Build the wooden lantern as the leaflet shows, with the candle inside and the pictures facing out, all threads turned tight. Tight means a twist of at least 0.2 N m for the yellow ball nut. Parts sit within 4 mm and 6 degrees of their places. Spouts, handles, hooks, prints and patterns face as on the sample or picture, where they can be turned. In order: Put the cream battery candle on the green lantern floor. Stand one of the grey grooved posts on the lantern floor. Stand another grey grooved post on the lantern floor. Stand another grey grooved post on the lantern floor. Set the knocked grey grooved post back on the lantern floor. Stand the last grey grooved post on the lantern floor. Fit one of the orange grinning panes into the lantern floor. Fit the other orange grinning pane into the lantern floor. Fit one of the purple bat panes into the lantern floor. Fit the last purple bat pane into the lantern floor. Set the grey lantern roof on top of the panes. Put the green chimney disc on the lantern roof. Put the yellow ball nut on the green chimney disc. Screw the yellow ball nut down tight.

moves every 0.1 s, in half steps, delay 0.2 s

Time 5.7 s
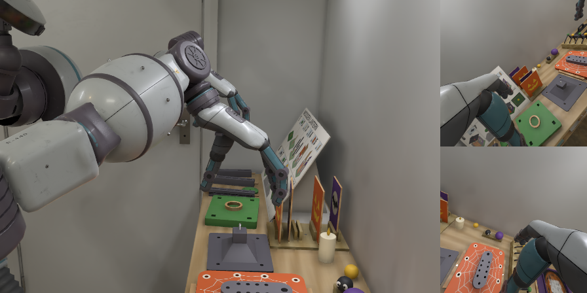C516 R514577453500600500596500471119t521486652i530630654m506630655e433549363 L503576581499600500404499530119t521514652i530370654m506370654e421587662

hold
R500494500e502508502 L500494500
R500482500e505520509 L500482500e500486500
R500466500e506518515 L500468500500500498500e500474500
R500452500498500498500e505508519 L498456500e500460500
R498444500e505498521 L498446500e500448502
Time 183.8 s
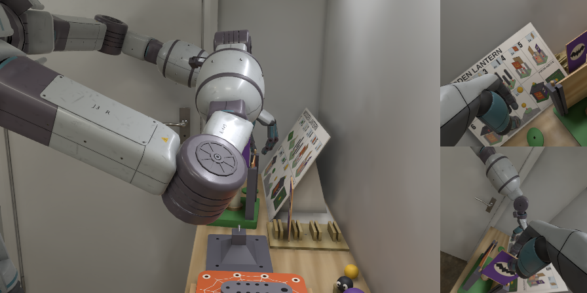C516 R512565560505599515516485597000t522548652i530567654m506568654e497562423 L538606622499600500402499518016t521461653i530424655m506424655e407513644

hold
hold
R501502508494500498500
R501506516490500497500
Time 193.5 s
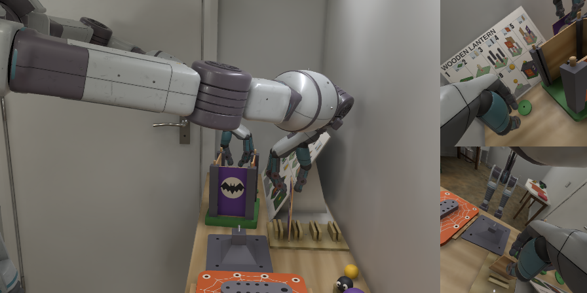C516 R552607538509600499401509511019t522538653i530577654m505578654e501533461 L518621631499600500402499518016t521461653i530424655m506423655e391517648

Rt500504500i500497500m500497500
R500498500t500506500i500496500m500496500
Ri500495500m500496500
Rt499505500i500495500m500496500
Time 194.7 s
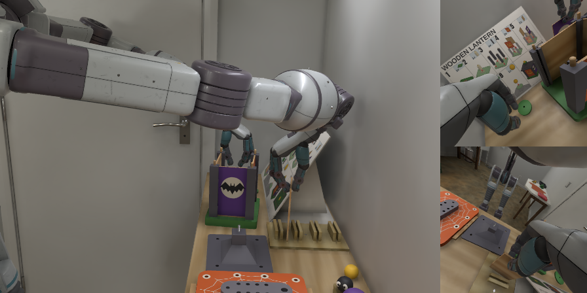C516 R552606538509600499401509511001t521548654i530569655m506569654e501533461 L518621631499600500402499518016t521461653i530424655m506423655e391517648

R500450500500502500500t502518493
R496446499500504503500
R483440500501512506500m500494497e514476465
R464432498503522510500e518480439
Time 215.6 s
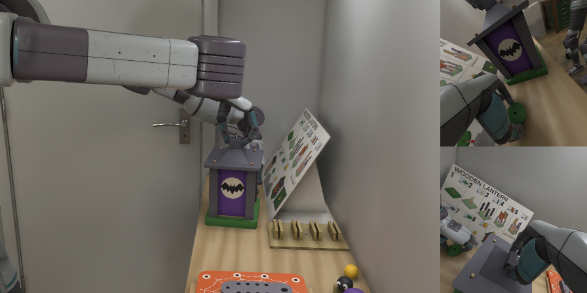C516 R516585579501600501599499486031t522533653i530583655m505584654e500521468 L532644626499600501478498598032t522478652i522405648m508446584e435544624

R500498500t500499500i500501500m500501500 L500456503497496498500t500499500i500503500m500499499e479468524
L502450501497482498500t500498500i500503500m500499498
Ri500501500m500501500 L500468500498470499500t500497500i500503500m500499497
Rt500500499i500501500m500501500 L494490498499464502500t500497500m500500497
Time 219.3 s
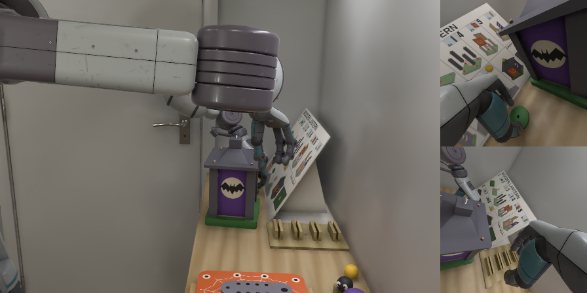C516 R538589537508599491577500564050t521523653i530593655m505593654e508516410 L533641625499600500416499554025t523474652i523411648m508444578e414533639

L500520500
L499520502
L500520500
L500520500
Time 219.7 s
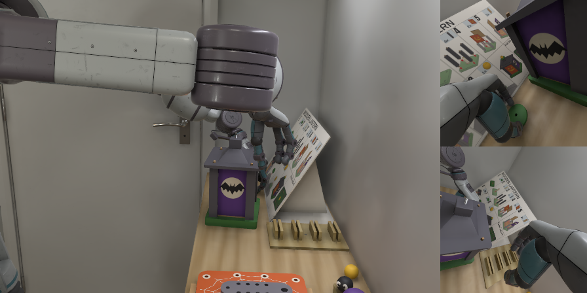C516 R538588537508599491577499564050t521523653i530593655m505593654e508516410 L533643625499600500416499554025t523473651i523411648m508444578e415534638

L500518500498500499500t500502501i500499500
Lt500503501i500499499m500501501
Lt499505501i499497499
L500508500t496508501i499494502m500501504
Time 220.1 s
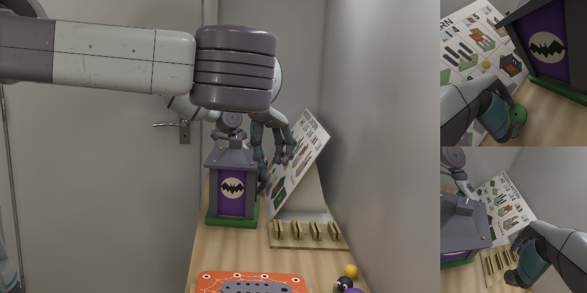C516 R538589537508599491577500564050t521523653i530593655m505593654e508516410 L532643625498600501416498554025t523473651i523411648m508444578e415534638

L500500500t499513502i499489506m500500507
L500498503t499515502m500500507
Lt500511501i499491504m500500508
L500502500m500500507
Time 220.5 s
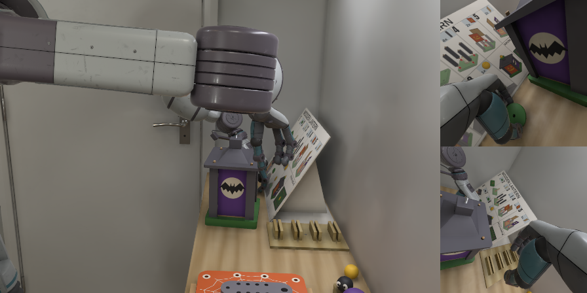C516 R538589537508599491577500564050t521523653i530593655m505593654e508516410 L532643625498600501416498554035t521480652i522404651m508445583e415534638

L498506499t500502500m500501505
L498510499i500497500
Li500497500m500500501
L503508500i500496500
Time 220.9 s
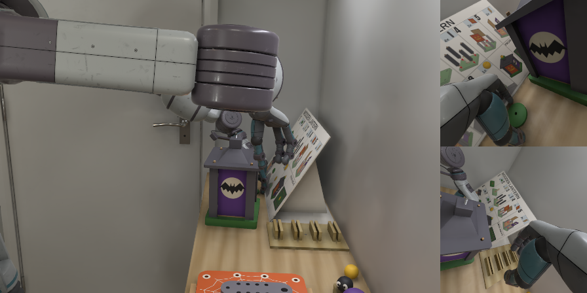C516 R538588537508599491577499564050t521523653i530593655m505593654e508516410 L532643625499600500416499554049t521490653i521397655m508446592e414535638

Li500495500
hold
Li500494500
Lt501498499i500499497
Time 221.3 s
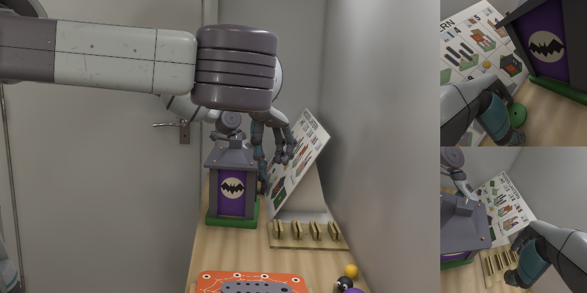C516 R538589537508599491577500564050t521523653i530593655m505593654e508516410 L532643625500600499416500554048t521490653i522397655m508445593e414535638

Lt501494494i500503492
L501508498t501493492i500504492
Li501505492
L500502500t501497494i502504492
Lt502495491i502504492
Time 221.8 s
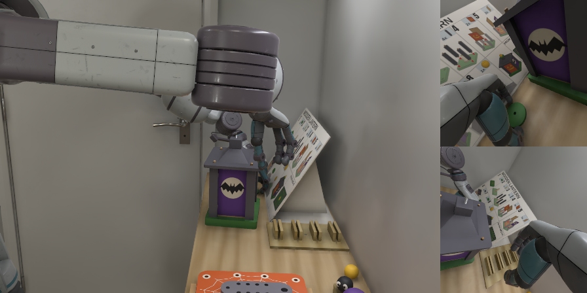C516 R538589537508599491577500564050t521523653i530593655m505593654e508516410 L533645625499600500416499554040t522483647i522401647m508445593e415535638

Lt501494490i501504492
Lt501495492i501504496
R500502500 Lt500496496i501504498
Lt500497498i500504499
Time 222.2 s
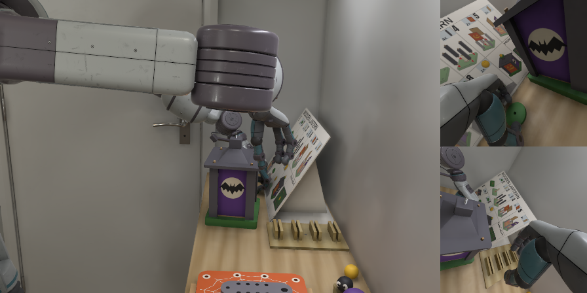C516 R538589537508599491577500564050t521523653i530593655m505593654e508516410 L533644625499600500416499554030t524477636i524407636m508445593e415535638

Li501505500
Lt500498500i500505500
Lt500497500i500505500
Lt500495500i500505500
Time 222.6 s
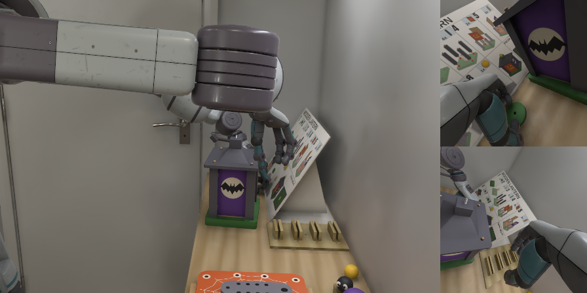C516 R538589537508599491577500564050t521523653i530593655m505593654e508516410 L533644625499600500416499554024t524474633i525413635m508445593e415535638

Li500505500
Lt500496500i500505500
Lt500497500i500505500
Lt500497500i500505500
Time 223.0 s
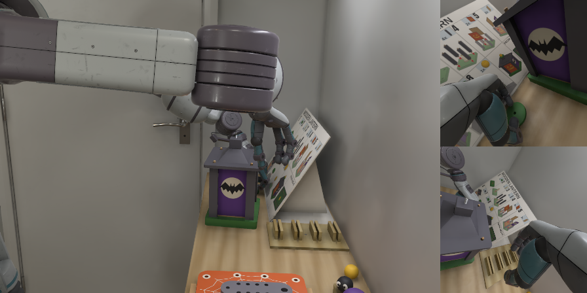C516 R538589537508599491577500564050t521523653i530593655m505593654e508516410 L533644625499600500416499554016t524469633i526419635m508445593e415535638

Lt500497500i501505500
Lt500496500i501505500
Lt500496500i501505500
Lt500496500i500505500
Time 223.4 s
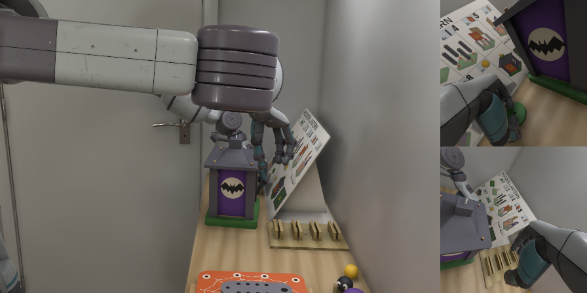C516 R538589537508599491577500564050t521523653i530593655m505593654e508516410 L533644625499600500416499554009t524465633i527425635m508445593e415535638

Lt500496500i500505500
Lt500496500i500505500
Lt500495500i501504500
Lt500495500
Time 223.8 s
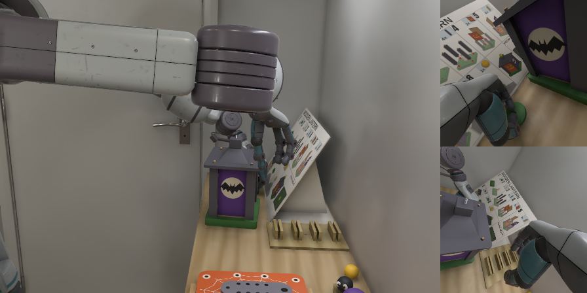C516 R538589537508599491577500564050t521523653i530593655m505593654e508516410 L533644625499600500416499554001t524460634i527431636m508445593e415535638

Lt500495500
Lt500495500i500501500
Lt500495500
L500504500t500495500
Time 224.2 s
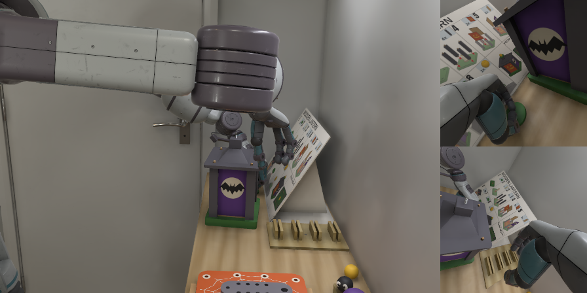C516 R538589537508599491577500564050t521523653i530593655m505593654e508516410 L533645625499600500416499554000t524454634i528434636m508445593e415535638

L500508500t500498499i500502499
L500510500t500498498i500503498m500500497e506500499
L500510500m500501496e506500499
L500510500m500500496e504502498
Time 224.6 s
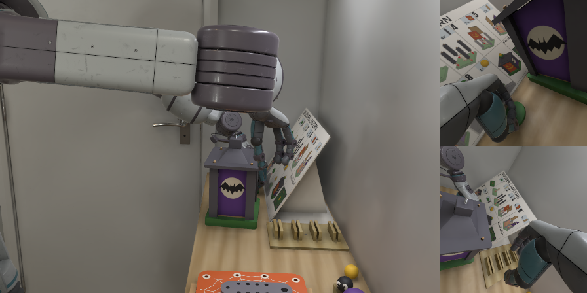C516 R538589537508599491577500564050t521523653i530593655m505593654e508516410 L533646625499600500416499554000t524451634i528434636m508445593e415536638

L500510500m500500496
L499514502t501497498
L499516502t501494497i501505498m500500497
L499516502t501493497i501506498m500500496
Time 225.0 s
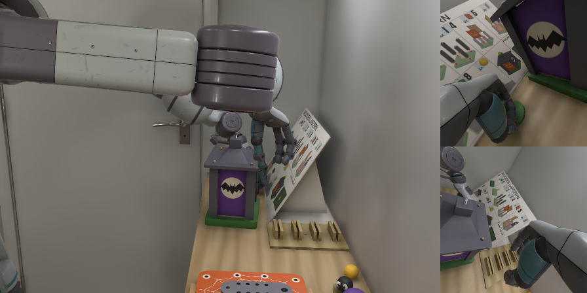C516 R538588537508599491577499564050t521523653i530593655m505593654e508516410 L533647625499600500416500554000t524452633i528436634m509445587e416536638

L497518500
L496518502m500500496
Lm500500496
hold
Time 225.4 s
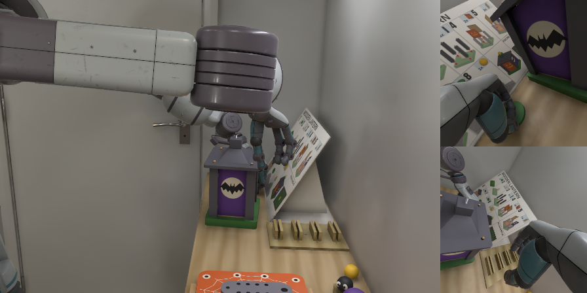C516 R538589537508599491577500564050t521523653i530593655m505593654e508516410 L533647625500600499416500554000t524451632i528437633m509445583e416537637

Lm500499498
hold
Lm500499499
L496516502t501494498i500504499
L497508500t501501504i499498505m500501503
L500498500500500500500t499518516i495476518m500500507
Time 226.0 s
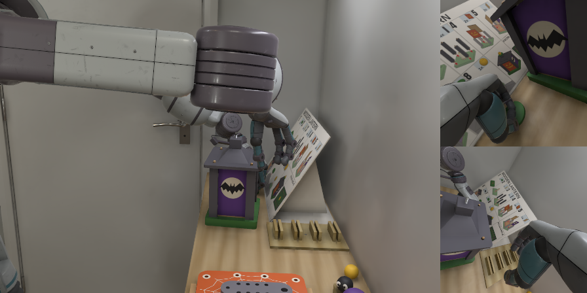C516 R538589537508599491577500564050t521523653i530593655m505593654e508516410 L533647625499600499416500554000t524451632i528437633m509444579e416537637

L500496500t494532519i493460520m500501507
L499502502t497535516i494458516m500501510
L496518502t498536509i495459508
L498526503t500532503i498478501m500500505
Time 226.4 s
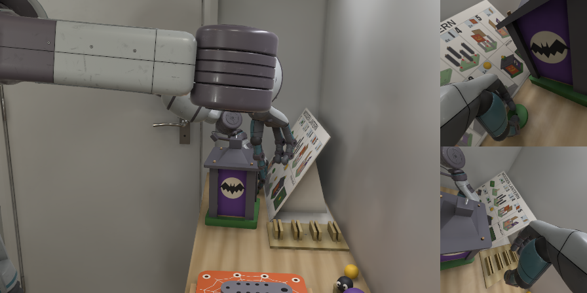C516 R538588537508599491577499564050t521523653i530593655m505593654e508516410 L534642625500600499416501554013t522467648i524420650m509445586e415535638

L496528505t500529501i499494500
L496526505t501523499i500495500
L498522503
L498516503t501504499
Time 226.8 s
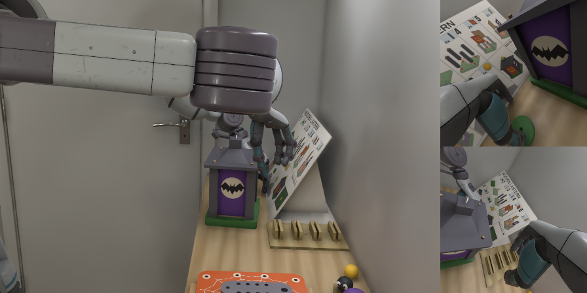C516 R538589537508599491577500564050t521523653i530593655m505593654e508516410 L533642625497600500416498554061t522501653i521394655m509446592e416534638

L497510500t500496500i499498499
L497508500t499492501
L498506499t500489501i500502500
L498504499t500487500i501503500
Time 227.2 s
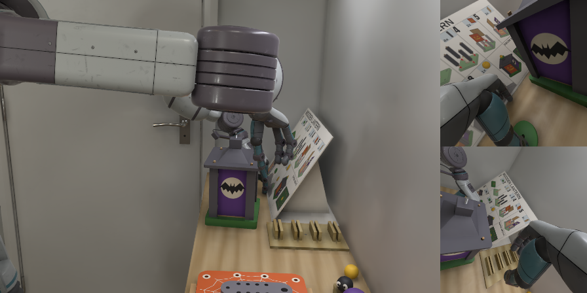C516 R538589537508599491577500564050t521523653i530593655m505593654e508516410 L533642625497600501416497554067t522506652i521391654m509446592e416534638

L501504498t500486500
L500502500t500488500i500502500
L500502500t500490500
L500500500t500492500
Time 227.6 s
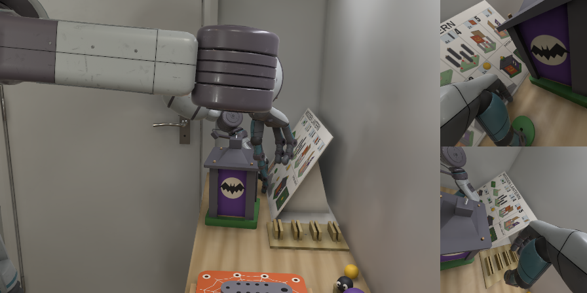C516 R538588537508599491577499564050t521523653i530593655m505593654e508516410 L533642625498600500416498554053t522494652i522394654m509446592e415533639

L500498500t499495500
L497498500t499499501
L497498500t499504501
L498498499t500505501
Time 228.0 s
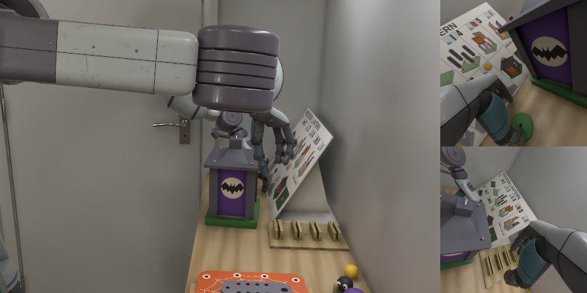C516 R538588537508599491577499564050t521523653i530593655m505593654e508516410 L533641625499600499416500554044t522485652i521394654m509446592e414534639

L500498500
hold
hold
hold
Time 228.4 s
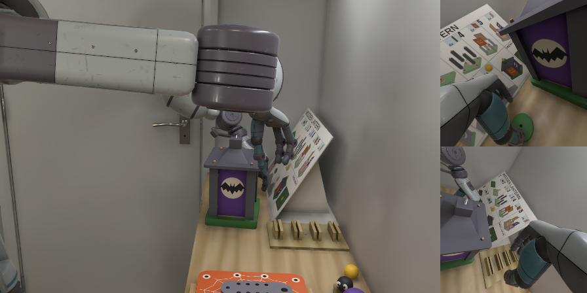C516 R538588537508599491577499564050t521523653i530593655m505593654e508516410 L533640625500600499416500554049t521489653i521394654m509446592e414533639

hold
hold
hold
L498504499
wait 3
L487504508
L475506514
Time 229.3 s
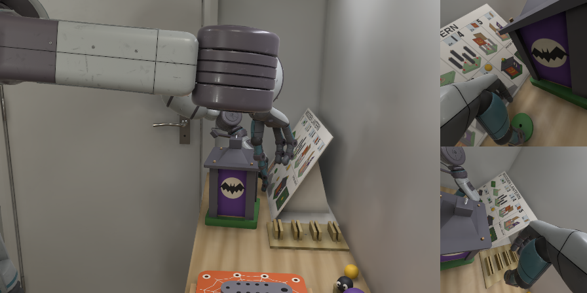C516 R538589537508599491577500564050t521523653i530593655m505593654e508516410 L533640625500600499416500554049t521489654i521394654m509446592e414533639

L471506516498500499500
L477508510e482496507
L487514508
L497518500
